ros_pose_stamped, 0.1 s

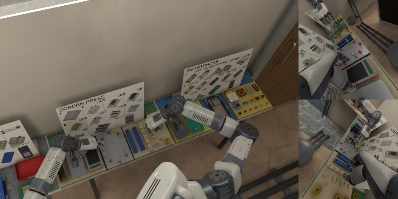R 476 -191 117, 3 -1 -100, 4 100 0, 9, tips 15 29 124, 16 64 126, 6 43 74, -10 40 66, -21 40 59. L 503 123 57, -1 -1 -100, -5 100 -1, 82, tips 15 2 124, 24 -95 125, 6 -95 125, -10 -40 66, -21 -39 60. Base. Camera -12 158 1404, 44 -27 -86, -40 -91 8
right_pose: {position: {x: 0.4756, y: -0.1913, z: 0.1169}, orientation: {x: 0.022, y: 1.000, z: -0.003, w: 0.014}}
right_gripper: {position: 0.0095}
right_thumb: {thumb_x: 0.0151, thumb_y: 0.0293, thumb_z: 0.1243}
right_index: {index_x: 0.0156, index_y: 0.0645, index_z: 0.1258}
right_middle: {middle_x: 0.0061, middle_y: 0.0431, middle_z: 0.0737}
right_ring: {ring_x: -0.0099, ring_y: 0.0404, ring_z: 0.0657}
right_little: {little_x: -0.0211, little_y: 0.0396, little_z: 0.0592}
left_pose: {position: {x: 0.5028, y: 0.1233, z: 0.0573}, orientation: {x: 0.027, y: -1.000, z: 0.006, w: 0.003}}
left_gripper: {position: 0.0821}
left_thumb: {thumb_x: 0.0150, thumb_y: 0.0017, thumb_z: 0.1241}
left_index: {index_x: 0.0237, index_y: -0.0954, index_z: 0.1251}
left_middle: {middle_x: 0.0062, middle_y: -0.0954, middle_z: 0.1253}
left_ring: {ring_x: -0.0098, ring_y: -0.0404, ring_z: 0.0663}
left_little: {little_x: -0.0215, little_y: -0.0388, little_z: 0.0598}
base: {forward: 0.0000, left: 0.0000, turn_left: 0.000}

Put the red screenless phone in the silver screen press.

right_pose: {position: {x: 0.4765, y: -0.1988, z: 0.1189}, orientation: {x: 0.007, y: 1.000, z: -0.002, w: 0.006}}
right_gripper: {position: 0.0097}
right_thumb: {thumb_x: 0.0151, thumb_y: 0.0294, thumb_z: 0.1243}
right_index: {index_x: 0.0149, index_y: 0.0651, index_z: 0.1257}
right_middle: {middle_x: 0.0063, middle_y: 0.0432, middle_z: 0.0736}
right_ring: {ring_x: -0.0099, ring_y: 0.0404, ring_z: 0.0650}
right_little: {little_x: -0.0208, little_y: 0.0396, little_z: 0.0592}
left_pose: {position: {x: 0.5029, y: 0.1232, z: 0.0533}, orientation: {x: 0.001, y: -1.000, z: 0.007, w: -0.001}}
left_gripper: {position: 0.0822}
left_thumb: {thumb_x: 0.0152, thumb_y: 0.0015, thumb_z: 0.1239}
left_index: {index_x: 0.0237, index_y: -0.0954, index_z: 0.1250}
left_middle: {middle_x: 0.0069, middle_y: -0.0951, middle_z: 0.1253}
left_ring: {ring_x: -0.0098, ring_y: -0.0404, ring_z: 0.0664}
left_little: {little_x: -0.0212, little_y: -0.0388, little_z: 0.0599}
base: {forward: 0.0001, left: -0.0001, turn_left: 0.000}
